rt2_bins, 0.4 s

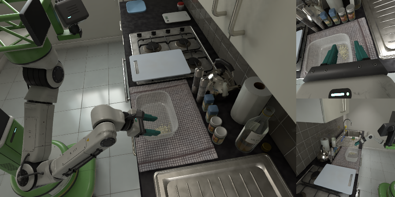R 717 -192 151, 79 10 -61, 1 -99 -14, 53. Camera 670 -588 796, 5 65 -76, 99 -15 -6

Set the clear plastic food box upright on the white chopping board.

0 131 128 116 128 128 126 138
